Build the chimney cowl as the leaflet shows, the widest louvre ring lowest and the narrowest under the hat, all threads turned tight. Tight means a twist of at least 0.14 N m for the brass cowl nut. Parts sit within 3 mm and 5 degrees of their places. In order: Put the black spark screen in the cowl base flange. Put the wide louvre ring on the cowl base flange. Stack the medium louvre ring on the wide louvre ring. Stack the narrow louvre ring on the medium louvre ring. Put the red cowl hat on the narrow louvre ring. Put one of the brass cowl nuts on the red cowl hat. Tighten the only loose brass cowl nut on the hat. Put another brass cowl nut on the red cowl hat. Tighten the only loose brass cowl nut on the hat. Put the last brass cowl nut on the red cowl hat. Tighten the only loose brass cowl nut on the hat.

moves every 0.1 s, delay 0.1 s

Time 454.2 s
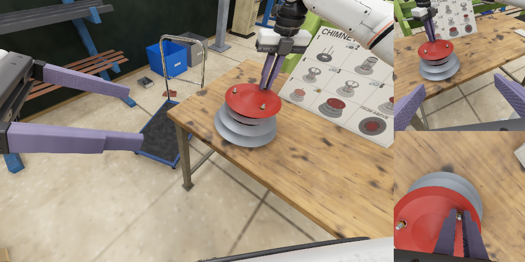C550 R559583370500600500600500491012e592530304 L474546297579552531541492409128e387575257

R500500500500500500497
R500500500500512500497e501497499
R500500500500534500497
R500500500500548500497
R500500500500553500505
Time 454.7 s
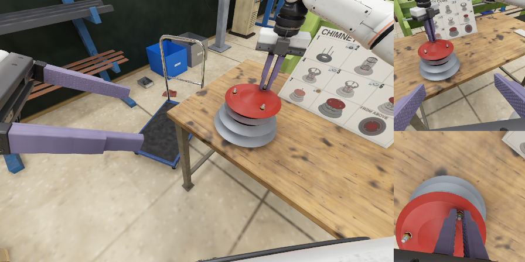C550 R559583370500600500586500449012e592530304 L474546297579552531541492409128e387576257

R500500500500554500500e501498499
R500500500500553500500
R500500500500553500500
R500500500500554500500
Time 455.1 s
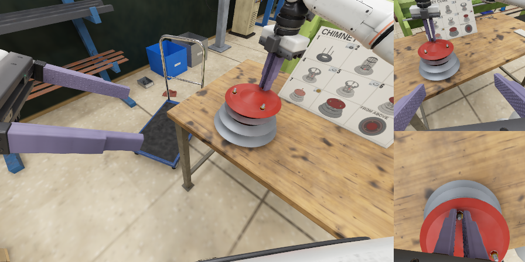C550 R559583370500600500522500402012e592530304 L474546297579552531541492409128e387575257

R500500500500554500500
R500500500500554500500e500498500
R500500500499553500500
R500500500499553500500
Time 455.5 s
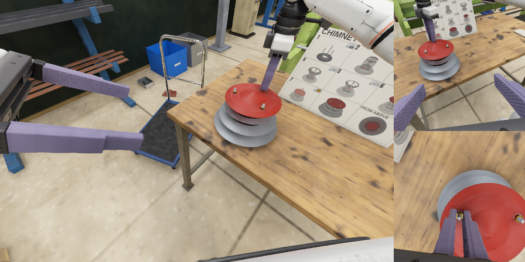C550 R559582370500600500444500417012e592530304 L474546297579552531541492409128e387575257

R500500500500554500500
R500500500500554500500
R500500500500554500500e500497501
R500500500500553500500
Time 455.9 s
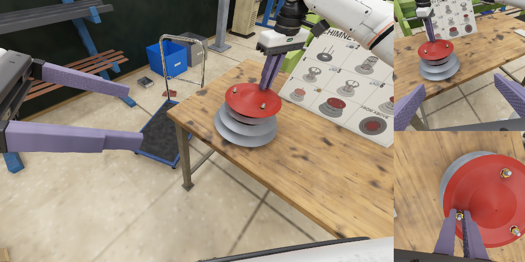C550 R559583370500600500401500485012e592530304 L474546297579552531541492409128e387575257

R500500500500553500500
R500499500500554500500
R500499500499554500500
R500499500499553500500e499499499
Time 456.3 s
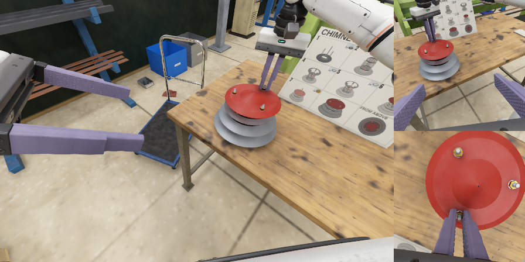C550 R559583370500600500422500562012e591532304 L474547297579552531541492409128e387576256

R500499500500553500500
R500499500500554499500
R500499500500554500500e500498501
R499499500500554500500
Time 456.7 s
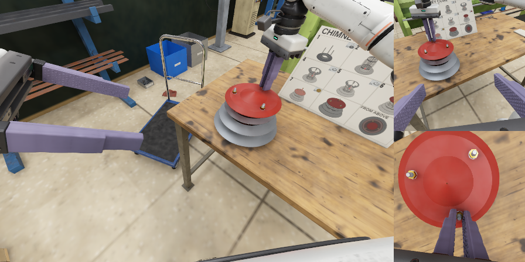C550 R559583370500600499492501600012e591531304 L474546297579552531541492409128e387576257

R500499500500542500500
R500499500500520500500
R500499500500506500500
hold
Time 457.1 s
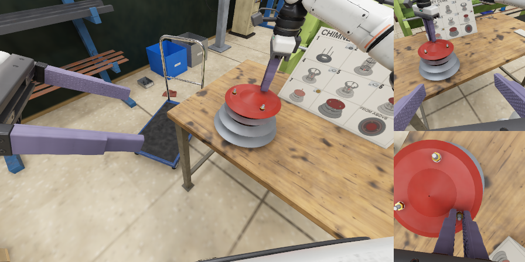C550 R559584370500600500529501596012e591532304 L474547297579552531541492409128e387576256

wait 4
R500498500
hold
hold
R500498500500501500528
hold
hold
hold
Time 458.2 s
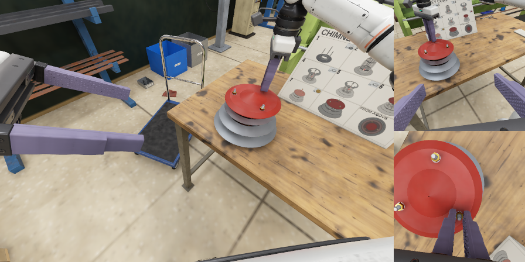C550 R559583370500600500530500596036e591531304 L474547297579552531541492409128e387576256

hold
hold
R500499500
R500494500
R500486500
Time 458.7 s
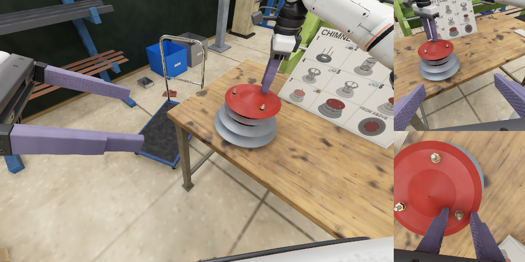C550 R559582370500600500530501595040e591531304 L474547297579552531541492409128e387576256

R500479499501500500500
R502476493503500500500
R504477484506500501500
R507482475509500503500e541499477
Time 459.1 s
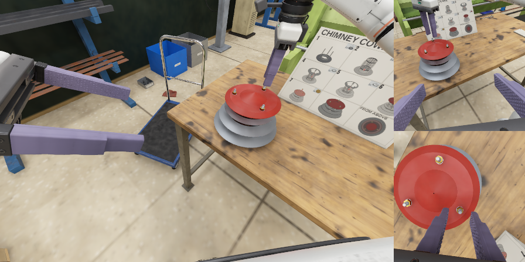C550 R559573368499600503530497595040e596528302 L474547297579552531541492409128e387576256

R510485468512500504500e550502467
R511487462514500504500
R510488459515500505500
R510488459515500505500
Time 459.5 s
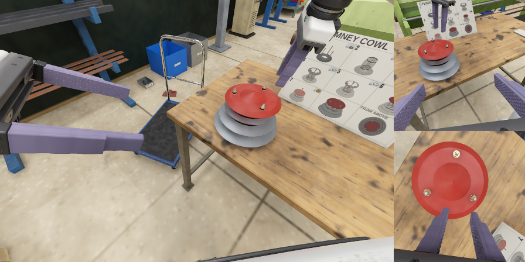C550 R564566353494597524530479593040e618530285 L474546297579552531541492409128e387576257

R510488461514500505500
R509490467511499504500
R506493476508499503500
R503496486504500502500
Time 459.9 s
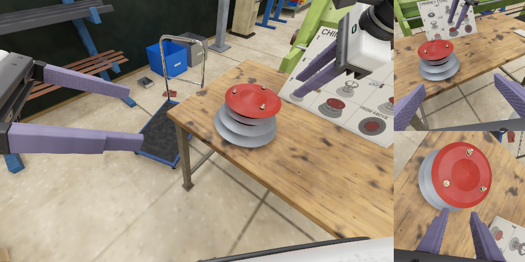C549 R568561338488589543532462587040e631532266 L474546297579552531541492409128e387576257

hold
hold
hold
hold
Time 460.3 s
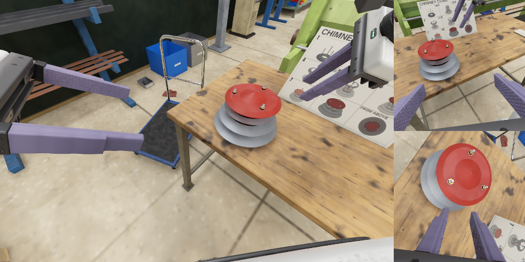C550 R568560335487588545533461586040e632532264 L474546297579552531541492409128e387576257

hold
hold
hold
hold
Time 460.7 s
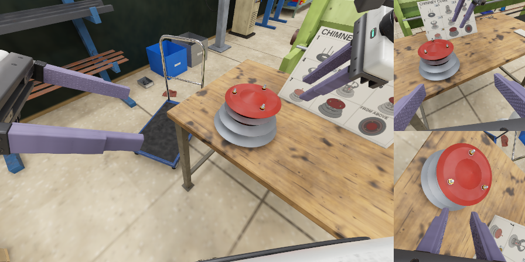C550 R568560335487589545532461586040e632532264 L474546297579552531541492409128e387576257

hold
hold
hold
hold
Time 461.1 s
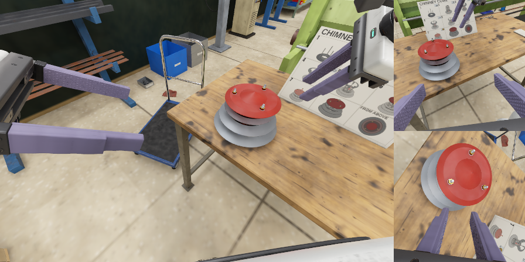C550 R568560335487589545532461586040e632532264 L474546297579552531541492409128e387576257

done
